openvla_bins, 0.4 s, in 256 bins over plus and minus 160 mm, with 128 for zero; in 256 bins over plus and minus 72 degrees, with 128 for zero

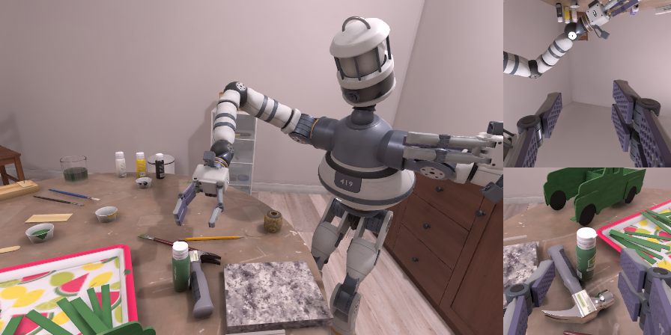R -123 110 564, -17 67 -73, -99 -12 11, 66. L 301 -44 467, -89 -14 43, -46 21 -86, 52. Camera 413, 7 -94 -33

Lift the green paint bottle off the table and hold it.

127 140 120 129 129 128 139 128 128 128 105 124 139 109
